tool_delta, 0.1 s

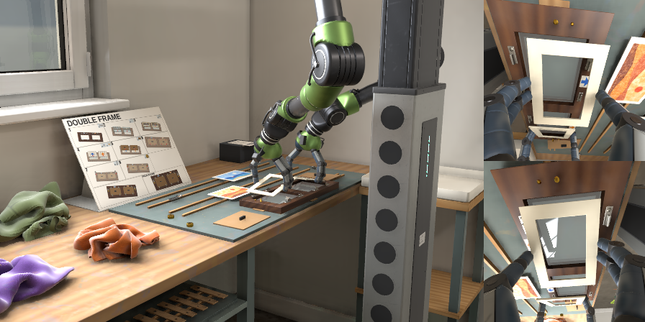R 205 449 1883, -13 97 -18, 81 0 -58, 96, tips 0 -57 145, 12 56 147, -12 56 147. L 92 439 1754, 12 98 17, -81 -1 58, 96, tips 0 57 145, 12 -56 146, -12 -56 146. Base. Camera 508, 0 21 98, 100 0 0

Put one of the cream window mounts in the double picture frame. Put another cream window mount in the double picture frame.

R500499500500500500485t500508501i500493501m500494501 L501485511501498500485t500492501i500506501m500507501 B500500500
